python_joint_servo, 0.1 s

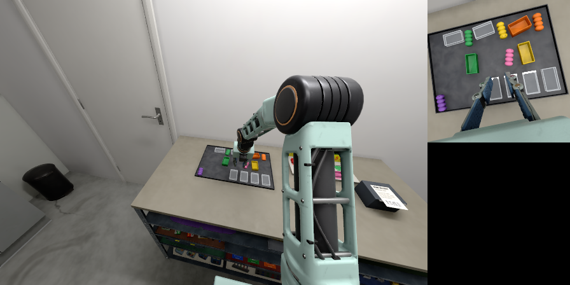R joints -9 33 5 104 -15 24 22, 604 112 82, 35 2 -94, 4 -100 0, 37. Torso joints 365. Base. Camera 6 150 666, 79 15 -60, 18 -98 0
arm.servo_j([-0.157, 0.570, 0.083, 1.813, -0.257, 0.422, 0.392])
arm.gripper.move(0.037)
torso.move(0.365)
base.move(0.000, 0.000, 0.000)

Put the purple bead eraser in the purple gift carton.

arm.servo_j([-0.334, 0.584, 0.030, 1.781, -0.274, 0.460, 0.533])
